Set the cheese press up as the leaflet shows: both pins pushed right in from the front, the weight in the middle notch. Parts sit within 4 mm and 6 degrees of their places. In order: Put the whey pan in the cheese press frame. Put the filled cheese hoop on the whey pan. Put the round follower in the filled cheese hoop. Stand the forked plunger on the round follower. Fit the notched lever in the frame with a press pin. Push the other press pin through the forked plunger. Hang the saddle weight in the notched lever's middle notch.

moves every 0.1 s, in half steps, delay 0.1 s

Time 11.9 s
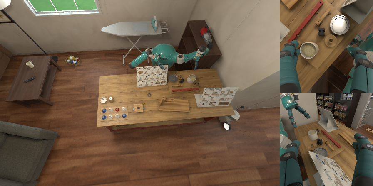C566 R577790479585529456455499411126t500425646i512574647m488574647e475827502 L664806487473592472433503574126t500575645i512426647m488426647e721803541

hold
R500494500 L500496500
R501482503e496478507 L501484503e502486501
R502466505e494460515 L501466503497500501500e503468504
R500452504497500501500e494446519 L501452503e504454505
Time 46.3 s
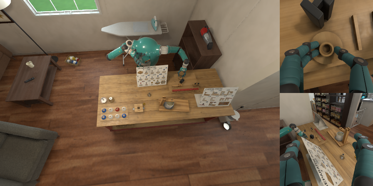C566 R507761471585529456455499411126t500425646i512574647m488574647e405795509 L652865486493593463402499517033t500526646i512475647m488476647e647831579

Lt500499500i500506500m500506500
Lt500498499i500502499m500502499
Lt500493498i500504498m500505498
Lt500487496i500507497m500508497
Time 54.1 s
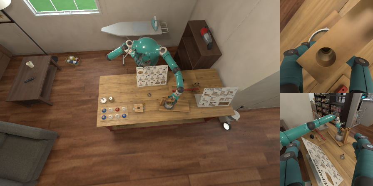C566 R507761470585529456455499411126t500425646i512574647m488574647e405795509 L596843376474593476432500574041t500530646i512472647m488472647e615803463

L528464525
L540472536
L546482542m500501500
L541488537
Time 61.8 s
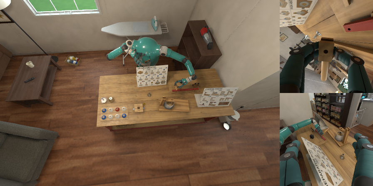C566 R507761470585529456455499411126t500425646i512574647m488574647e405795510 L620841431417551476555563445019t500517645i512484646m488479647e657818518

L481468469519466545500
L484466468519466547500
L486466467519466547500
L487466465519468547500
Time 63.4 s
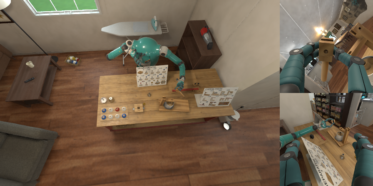C566 R507761470585529456455499411126t500425646i512574647m488574647e405795510 L611803397458470414436577504019t500518645i512484646m488480647e649839520

L472458452523484561500
L467462452526486560500e489474437
L466472454528486557500e486466430
L464478457532484554500
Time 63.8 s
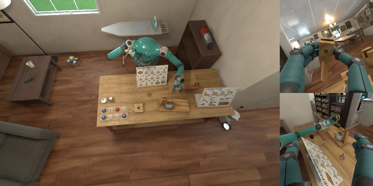C566 R507761470585529456455499411126t500425646i512574647m488574647e405795510 L605795387482473406408539506019t500518645i512484646m488480647e646836508

L464482462533482548500
L467490465531482543500
L473494474527486533500
L480496482520490525500e470484456
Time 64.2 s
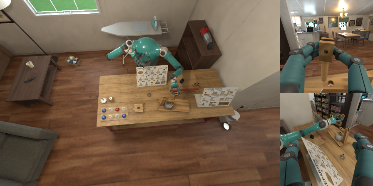C566 R507761470585529456455499411126t500425646i512574647m488574647e405795509 L598792379500492400400504500019t500518645i512484646m488480647e639831492

L491498491511494513500
hold
L500502500
hold
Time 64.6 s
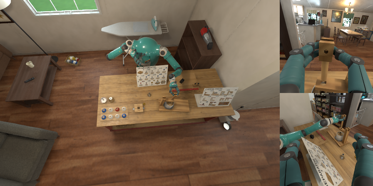C566 R507761471585529456455499411126t500425646i512574647m488574647e405795510 L596792377504500400400496496019t500518645i512484646m488480647e635829486

L500500500
L500508500
L501516498500502500500
L501520498497502501500
L502518501497502501500
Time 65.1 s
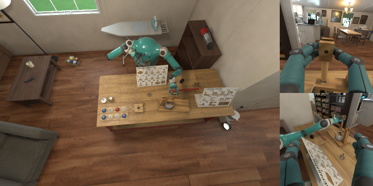C566 R507761470585529456455499411126t500425646i512574647m488574647e405795510 L596794377503499400400496497019t500518645i512484646m488480647e635830486

L502518501
L500514500t500485495i500512496m500519493
L500516500t500487496m500518493
L500514500
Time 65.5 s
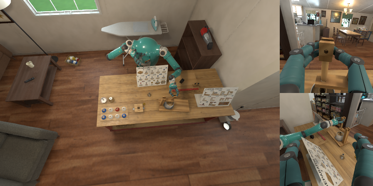C566 R507761471585529456455499411126t500425646i512574647m488574647e405795510 L596798377502498400400496498019t500518645i512484646m488480647e634833488

L500508500t500485495i500511496
hold
hold
L497514501
L497530501e500514509
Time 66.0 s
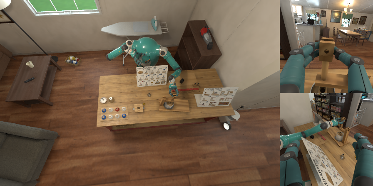C566 R507761470585529456455499411126t500425646i512574647m488574647e405795510 L596800377502498400400496498020t500519646i512484646m488480647e634835489

L500538500t500484494
L500538500t500482493i500513495m500520492
L498538499t500479491i500515494m500522490
L498538499t500482493i500513495m500520492
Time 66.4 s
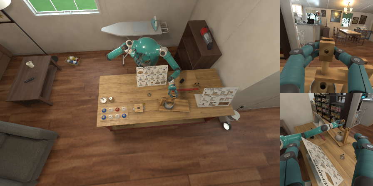C566 R507761470585529456455499411126t500425646i512574647m488574647e405795509 L596807377502498400400496498020t500519645i512484646m488480647e633839491

L499534502t500480491i500515494m500522490
L499530502t500479491i500516494
L497526501e498510508
L498522499m500523490
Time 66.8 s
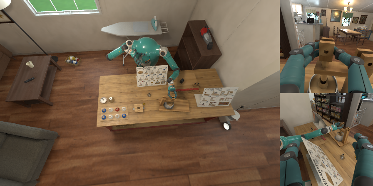C566 R507761470585529456455499411126t500425646i512574647m488574647e405795509 L596814377502498400400496498019t500518645i512484646m488480647e632844493

L497520501
L497520501
L497512501
hold
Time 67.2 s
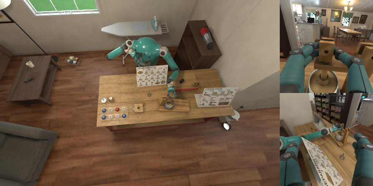C566 R507761470585529456455499411126t500425646i512574647m488574647e405795510 L596819377503498400400496498019t500518645i512484646m488480647e631846495

hold
Lt500489496i500508497m500512496
L499500502t500501500i500501500m500501500
Lt500502500i500499500m500499500
Lt500503500i500497500m500498500
Lt500503500i500496500m500497500
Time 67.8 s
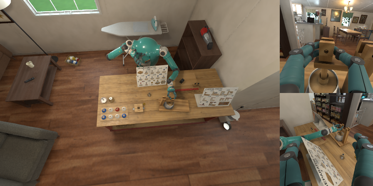C566 R507761470585529456455499411126t500425646i512574647m488574647e405795510 L596819377502498400400496498022t500520645i512483647m488479647e631846495

L501496503t500507500i500490500m500493500
L500484509t500510500i500487500m500490499
L499474518i500490500m500493500
L499474534i500495500m500498500
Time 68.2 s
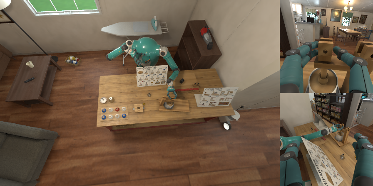C566 R507761470585529456455499411126t500425646i512574647m488574647e405795510 L596819377502499400400496498033t500525646i512477647m488474647e631846495

L499480550e525494525
L501488560e526498535
L499492564e524504539
L498496556e518506533
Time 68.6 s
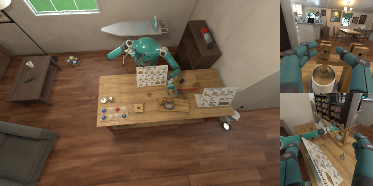C566 R507761470585529456455499411126t500425646i512574647m488574647e405795510 L596814388502498400400496498045t500531645i512469647m488470647e636845500

L500500541e513504526
L500498521
hold
hold
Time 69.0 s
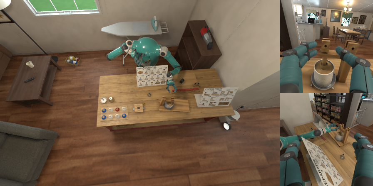C566 R507761471585529456455499411126t500425646i512574647m488574647e405795509 L596813397502498400400496498045t500531645i512469647m488470647e639845506

hold
E498500
E484501
E458503
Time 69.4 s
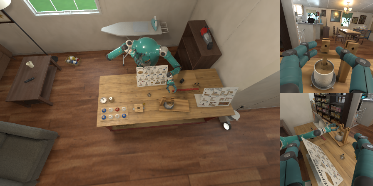C566 R507761470585529456455499411126t500425646i512574647m488574647e405795509 L596813397502498400400496498045t500531645i512469647m488470647e639845506

E425505
E394506
E369508
E355509
